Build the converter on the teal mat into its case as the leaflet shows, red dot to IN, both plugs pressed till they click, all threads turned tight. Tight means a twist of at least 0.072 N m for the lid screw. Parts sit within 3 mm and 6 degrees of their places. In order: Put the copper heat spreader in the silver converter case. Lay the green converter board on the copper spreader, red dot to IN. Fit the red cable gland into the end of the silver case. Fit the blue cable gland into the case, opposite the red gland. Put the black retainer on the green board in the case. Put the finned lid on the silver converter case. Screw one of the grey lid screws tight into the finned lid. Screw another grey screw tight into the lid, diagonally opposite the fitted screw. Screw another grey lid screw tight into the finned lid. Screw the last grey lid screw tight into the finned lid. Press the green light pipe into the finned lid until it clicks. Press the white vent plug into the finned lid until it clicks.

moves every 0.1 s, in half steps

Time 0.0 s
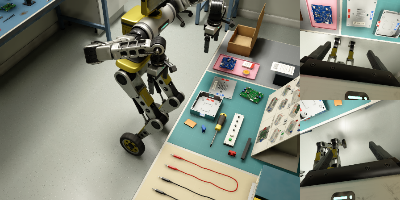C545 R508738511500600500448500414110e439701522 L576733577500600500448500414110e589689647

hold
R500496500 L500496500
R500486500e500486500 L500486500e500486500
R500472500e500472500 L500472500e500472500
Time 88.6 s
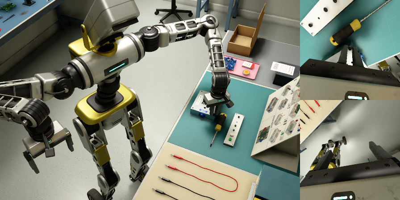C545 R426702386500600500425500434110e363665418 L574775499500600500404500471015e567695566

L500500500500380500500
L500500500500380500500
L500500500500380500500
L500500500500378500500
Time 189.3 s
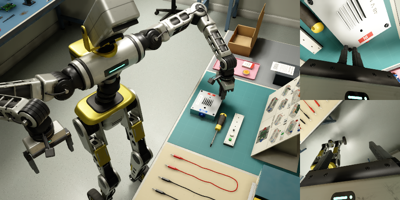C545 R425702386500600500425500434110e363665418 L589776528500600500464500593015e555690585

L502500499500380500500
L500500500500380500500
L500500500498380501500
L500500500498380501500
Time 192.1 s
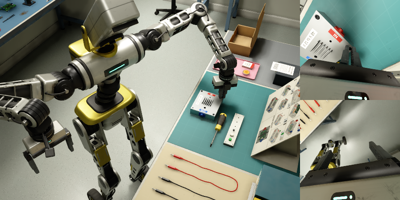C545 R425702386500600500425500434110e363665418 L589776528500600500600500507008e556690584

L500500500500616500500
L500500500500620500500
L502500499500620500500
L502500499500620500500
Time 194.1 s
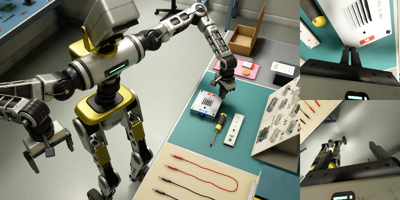C545 R426702386500600500425500434110e363665418 L589776528500600500469500595008e556690585

L499500498500620500500
L499500498500622500500
L499500498500622500500
L499500498500612500500
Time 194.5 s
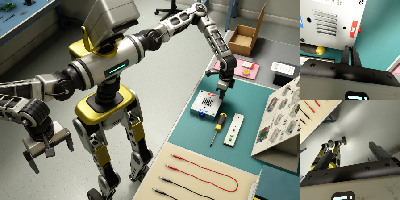C545 R426702386500600500425500434110e363665418 L589776528500600500546500589008e556690584

L499500498498570501500
L499500498498526501500
hold
hold
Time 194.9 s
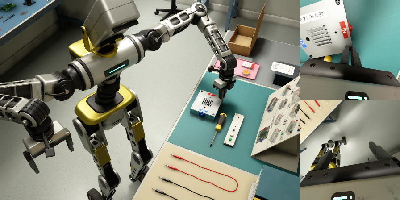C545 R426702386500600500425500434110e363665418 L589776528500600500579500562008e556690584

L500500500500498500510
L500500500500490500507
L500500500500452500500
L500500500500410500500
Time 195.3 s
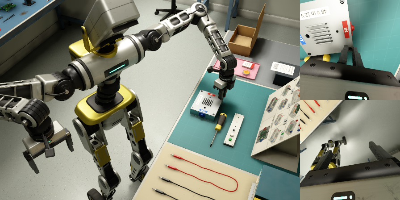C545 R425702386500600500425500434110e363665418 L589776528500600500568500573015e556690584

L500500500500392500500
L500500500501390502500
L500500500500388500500
L500500500500388500500
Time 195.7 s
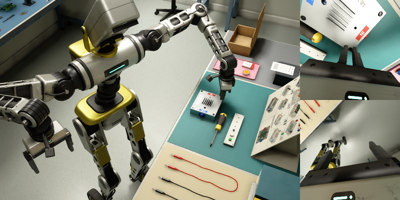C545 R425702386500600500425500434110e363665418 L589776528500600500504500600015e556690584

L499500503500388500500
L500500500500388500500
L500500500500388500500
L500500500500388500500
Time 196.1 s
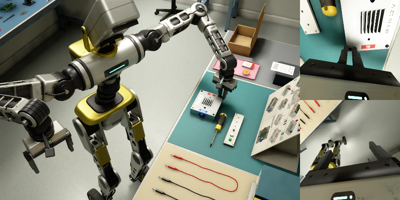C545 R425702386500600500425500434110e363665418 L589776528500600500422500562015e556690584

L500500500500388500500
L500500500500388500500
L500500500498388501500
L500500500498388501500
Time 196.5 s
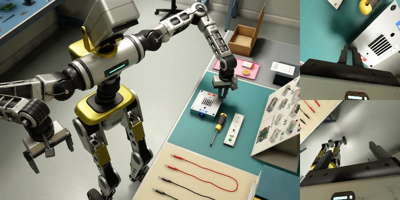C545 R426702386500600500425500434110e363665418 L589776528500600500401500484015e556690584

L500500500500388500500
L500500500500388500500
L500500500500388500500
L500500500500388500500
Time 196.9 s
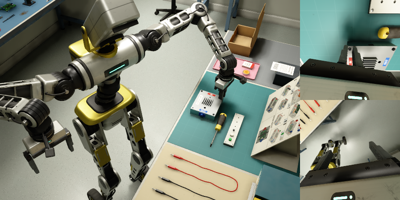C545 R426702386500600500425500434110e363665418 L589776528500600500446500416015e556690584

L500500500500388500500
L500500500498388501500
L500500500498388501500
L500500500501388502500
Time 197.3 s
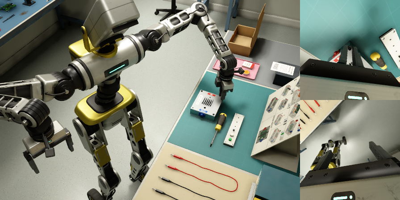C545 R426702386500600500425500434110e363665418 L589776528500600499516499401015e556690584

L500500500501388502500
L500500500500388500500
L500500500500388500500
L500500500500390500500
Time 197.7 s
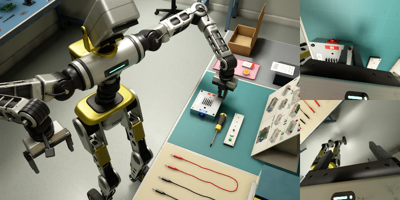C545 R425702386500600500425500434110e363665418 L589776528500600500589500455015e556690584

L500500500500388500500
L500500500500396500500
Re499500498 L500500500500434500500e499508503
hold
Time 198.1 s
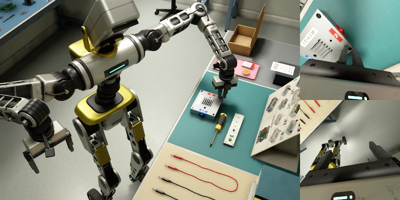C545 R425702386500600500425500434110e363665418 L588776528500600500598500522015e555690585

hold
hold
L500500500500502500485
L500500500500510500500
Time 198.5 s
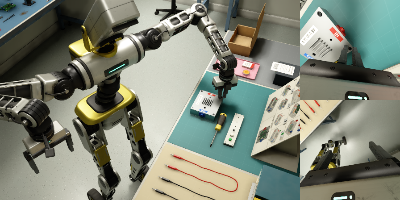C545 R426702386500600500425500434110e363666418 L589776528500600500597500523015e555691585

L500500500500550500500
L500500500500596500500
L500500500500616500500
L500500500500620500500
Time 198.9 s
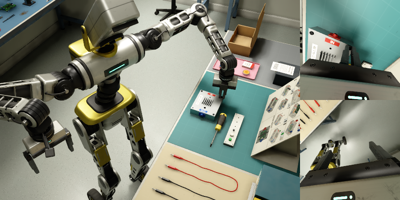C545 R425702386500600500425500434110e363665418 L588776528500600500594500465008e556691585

L500500500499620498500
L502500499499620498500
L502500499500620500500
L502500499500620500500
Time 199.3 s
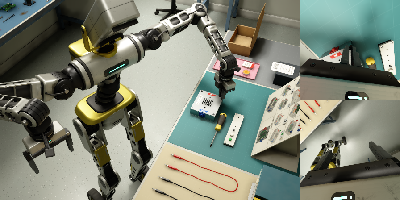C545 R425702386500600500425500434110e363665418 L588776528500600500531500405008e556691585

L502500499500620500500
L502500499499622498500
L502500499499622498500
L501500497500620500500
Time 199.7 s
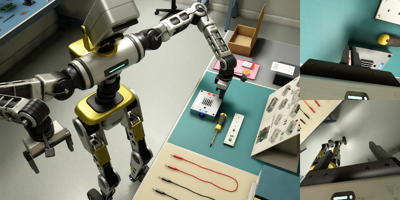C545 R425702386500600500425500434110e363665418 L588776528500600500445500416008e555690585

L501500497500620500500
L501500497500620500500
L499500498500620500500
L500500500500622500500
